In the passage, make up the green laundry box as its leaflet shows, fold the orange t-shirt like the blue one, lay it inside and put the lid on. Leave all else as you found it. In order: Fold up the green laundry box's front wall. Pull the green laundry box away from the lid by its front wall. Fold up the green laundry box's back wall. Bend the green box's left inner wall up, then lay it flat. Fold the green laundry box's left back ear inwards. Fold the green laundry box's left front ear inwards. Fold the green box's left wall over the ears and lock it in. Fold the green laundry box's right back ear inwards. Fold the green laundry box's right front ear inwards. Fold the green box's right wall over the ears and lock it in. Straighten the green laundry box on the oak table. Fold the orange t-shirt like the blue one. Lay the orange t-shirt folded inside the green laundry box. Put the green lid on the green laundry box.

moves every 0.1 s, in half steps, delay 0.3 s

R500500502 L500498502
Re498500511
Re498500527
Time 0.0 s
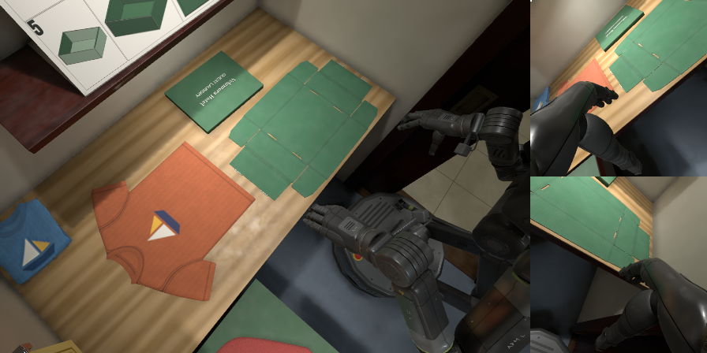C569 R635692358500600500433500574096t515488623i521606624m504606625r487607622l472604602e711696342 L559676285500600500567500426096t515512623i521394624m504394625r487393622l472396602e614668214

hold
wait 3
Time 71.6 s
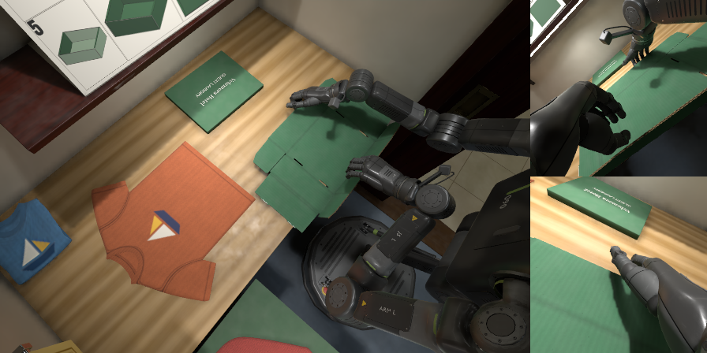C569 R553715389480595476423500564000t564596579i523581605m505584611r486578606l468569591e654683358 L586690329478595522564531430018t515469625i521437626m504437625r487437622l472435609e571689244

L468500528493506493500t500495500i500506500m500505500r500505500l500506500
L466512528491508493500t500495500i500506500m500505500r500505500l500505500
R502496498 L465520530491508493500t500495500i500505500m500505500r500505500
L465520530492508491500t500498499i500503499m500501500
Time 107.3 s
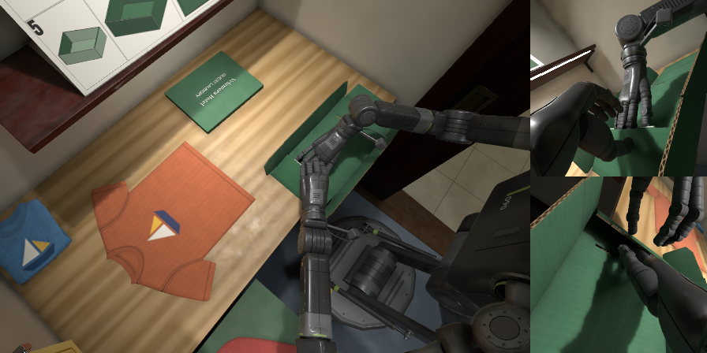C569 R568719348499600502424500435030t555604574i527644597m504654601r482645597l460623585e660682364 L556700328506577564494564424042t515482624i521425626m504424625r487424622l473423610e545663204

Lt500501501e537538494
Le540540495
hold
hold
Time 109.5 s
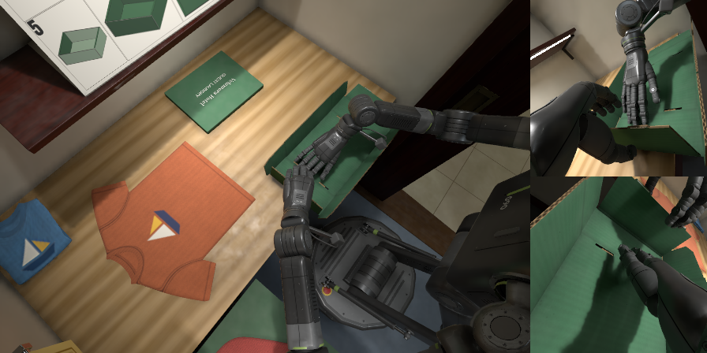C569 R568719348499600502424501435030t555604574i527644597m505655600r482645597l460623585e660681364 L545697318508590542482543411064t515493625i521414626m504414625r487413622l473412609e543659201

hold
Rm499471524 L499502504
L497504505
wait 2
Rm499470524 L498500502
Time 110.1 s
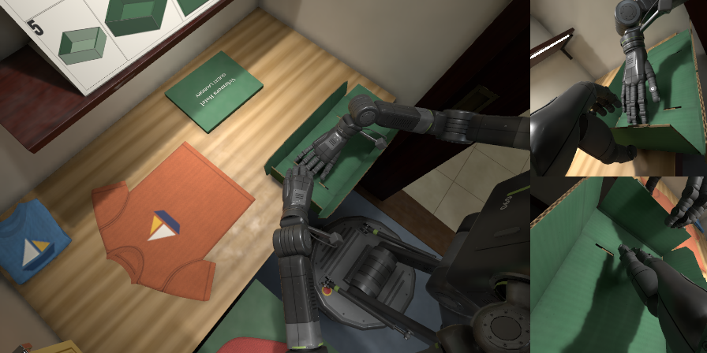C569 R568719348499600502424501435031t555604574i527644597m505655600r482645597l460623585e660681364 L545697318508590542482543412064t515493625i521414626m504414625r487413622l473411609e543659201

hold
L499504496492500501500t500502500i500497500m500497500r500497500l500497499
L501512482480498503500
L498516474472496505500t500505500i500495500m500495500r500495500l500496498
Rm499470524 L492512475470494505500i500497500
L484506476470494505500t500505500i500495500m500495500r500495500l500496498
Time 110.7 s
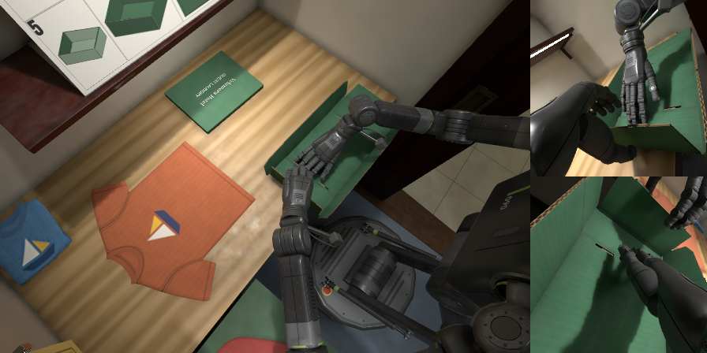C569 R568719348499600502424501435030t555604574i527644597m505655600r482645597l460623585e660681364 L545697318508591541482542411065t515493625i521413626m504413625r487412622l473411609e543659201

L477502473470494505500i500497500l499495498
L475502470474496502500t500505500i500495500m500495500r500495500l499493497
L475504470478496502500
L475508470480496501500t500505500i500496500m500495500r500496500l499493497
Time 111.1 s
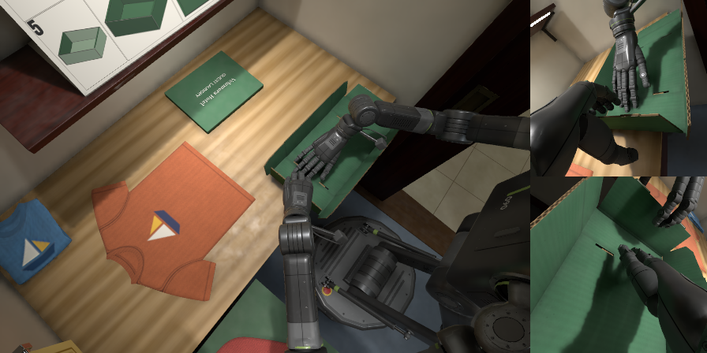C569 R568719348499600502424501435030t555604574i527644597m504655600r482645597l460623585e660681364 L544700312504597523484523404076t515499625i521408626m504408625r487407622l473409609e541656201

L475512470482498503500i500497500
L475518470486500502500t500503500i500497500m500496500r500496500
L477524473490500502500l500497499
Rm498469524 L480528479492500501500t500501500
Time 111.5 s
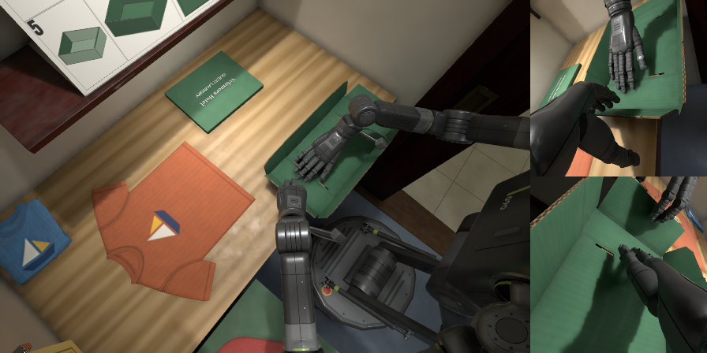C569 R568719348499600502424501435030t555604574i527644597m504655600r482645597l460623585e660681364 L539701305501600507487507401087t515504625i521402626m504403626r487402622l473404607e539652201

L483530485494500501500
L488526490r500501500
L493514495
Lm500502500
